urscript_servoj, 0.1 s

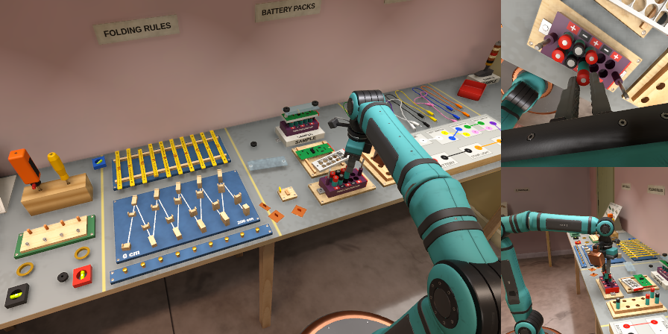R joints 41 -14 109 0 85 118, 402 -301 112, 0 0 -100, 35 -94 0, 16. Camera 63 454 809, 54 -51 -67, -69 -72 -2
servoj([0.7236, -0.2374, 1.8944, 0.0010, 1.4868, 2.0598])
rq_move(218)

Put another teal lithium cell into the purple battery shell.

servoj([0.7160, -0.2380, 1.8987, -0.0111, 1.4804, 2.0685])
rq_move(235)
